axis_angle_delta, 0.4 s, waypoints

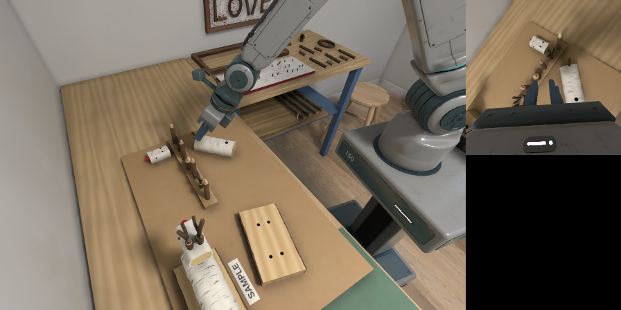R 566 -241 156, 44 -23 -87, -63 -77 -12, 22. Camera 656 283 619, -23 -65 -72, -94 33 1

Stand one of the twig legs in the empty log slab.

position: 3.5 -1.9 -3.9; rotation: -0.89 -0.43 0.15 14.9
